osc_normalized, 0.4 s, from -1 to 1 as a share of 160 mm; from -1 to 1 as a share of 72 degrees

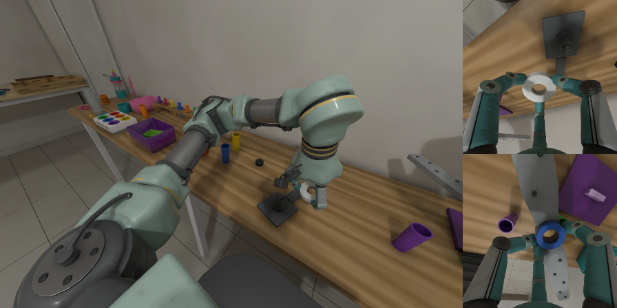R 553 -233 1022, 9 -7 -99, -14 -99 6, 27, tips 0 -11 143, 43 22 147, -6 0 141. L 429 76 995, 27 -10 -96, -9 99 -13, 48, tips 0 30 146, 28 -17 146, -30 -17 146. Base. Camera 94 60 1313, 61 51 -60, 64 -77 0

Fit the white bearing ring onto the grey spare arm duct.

[-0.002, -0.004, -0.003, -0.002, -0.004, 0.001, 0.83, 0.000, 0.000, 0.000, 0.000, 0.000, 0.000, 0.000, 0.000, 0.000, 0.000, -0.003, 0.000, 0.000, 0.000, 0.000, 0.53, 0.000, 0.000, 0.000, 0.000, 0.000, 0.000, 0.000, 0.000, 0.000, -0.020, 0.191, 0.058]
